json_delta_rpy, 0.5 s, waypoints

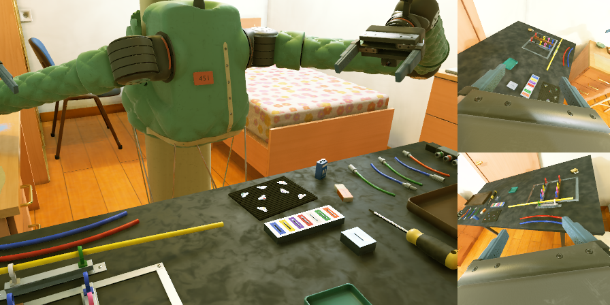R 339 -652 1037, 86 26 -44, 23 -97 -12, 110. L 750 -34 1098, 20 -88 -42, -98 -20 -4, 110. Camera 1209 -662 1260, -75 51 -42, 56 83 1

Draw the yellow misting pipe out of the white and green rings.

{"right": {"position": {"x": 1.2, "y": -0.7, "z": -0.9}}, "left": {"position": {"x": -18.7, "y": -106.0, "z": -26.0}, "rotation": {"roll": 1.9, "pitch": 0.4, "yaw": -3.3}, "grip": 0.38}}
